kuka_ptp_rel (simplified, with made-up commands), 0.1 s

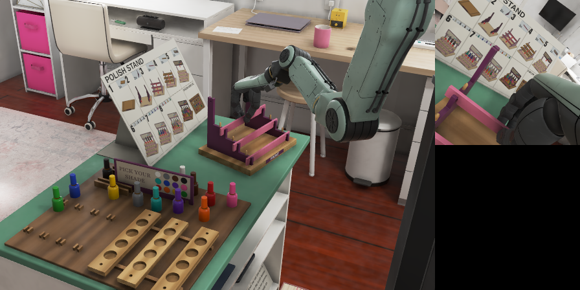R joints 79 12 88 28 -65 -42, 295 -540 111, 8 -9 -99, 75 -65 12, 1, tips 20 45 149, 31 66 150, 9 65 150, -13 51 67. Torso joints 706. Base. Camera 480 900 803, -6 -87 -48, -100 6 2

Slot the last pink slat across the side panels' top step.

PTP_REL {A1 -0.13, A2 0.01, A3 -0.41, A4 0.01, A5 0.40, A6 -0.07}
GRIP(0.0)
